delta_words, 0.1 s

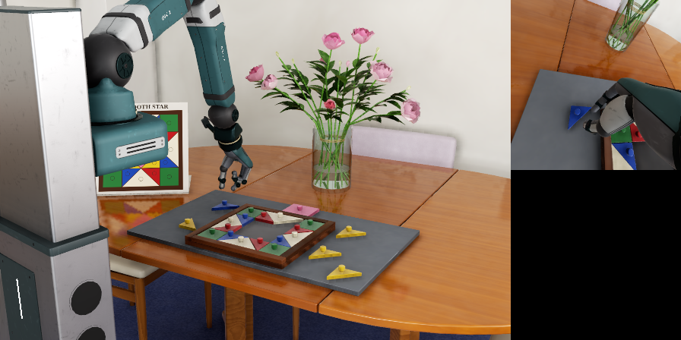R -81 549 1685, -39 92 7, 82 32 48, 11, tips 15 28 124, 15 65 125, 6 44 74. Base. Camera 1338, 0 29 96, 100 1 0

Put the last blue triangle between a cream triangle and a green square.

R left 8 down 9 away 18 tipaway 5 ccw 18 tipright 11 close 1t500500500i500500500m500500500 B500500500
